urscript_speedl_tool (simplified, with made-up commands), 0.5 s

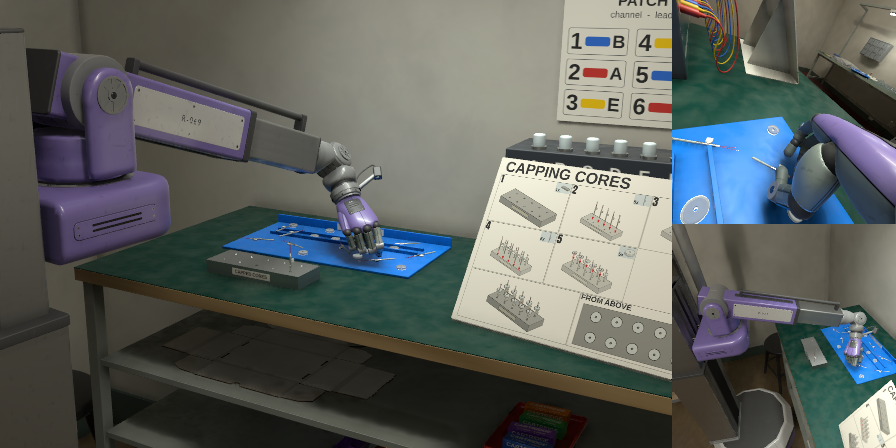R 87 525 1693, 28 96 2, 22 -4 -97, 3, tips 18 32 104, 18 63 105, 6 36 87, -9 31 78, -18 32 70. Base. Camera 1341, 0 26 97, 100 0 0

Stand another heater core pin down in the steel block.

speedl(in_tool([-0.004, 0.000, 0.008, 0.02, 0.00, 0.00]), a=5)
rq_move(248)
set_thumb([0.000, 0.000, 0.000])
set_index([0.000, 0.000, 0.000])
set_middle([0.000, 0.000, 0.000])
set_ring([0.000, 0.000, 0.000])
set_little([0.000, 0.000, 0.000])
set_base([0.000, 0.000, 0.000])
